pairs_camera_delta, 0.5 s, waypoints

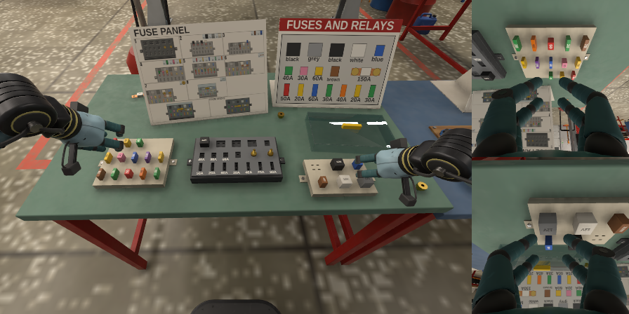R 359 29 569, -1 15 99, -100 2 -2, 38, tips 19 -27 131, 19 27 131, -19 27 131, -19 -27 131. L -308 -39 518, 0 15 99, -100 1 0, 23, tips 19 20 131, 19 -19 131, -19 -19 131, -19 20 131. Base. Head 0 52. Camera 541, 0 -62 -78

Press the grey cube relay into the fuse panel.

R: position x=+6 y=+14 z=+15 rotation rx=-0.1 ry=+0.3 rz=+0.0 grip=+1 thumb thumb_x=+0 thumb_y=+0 thumb_z=+0 index index_x=+0 index_y=+0 index_z=+0 middle middle_x=+0 middle_y=+0 middle_z=+0 ring ring_x=+0 ring_y=+0 ring_z=+0 | L: position x=+0 y=+0 z=+1 grip=+1 thumb thumb_x=+0 thumb_y=+0 thumb_z=+0 index index_x=+0 index_y=+0 index_z=+0 middle middle_x=+0 middle_y=+0 middle_z=+0 ring ring_x=+0 ring_y=+0 ring_z=+0 | base forward=+0 left=+0 turn_left=+0.0
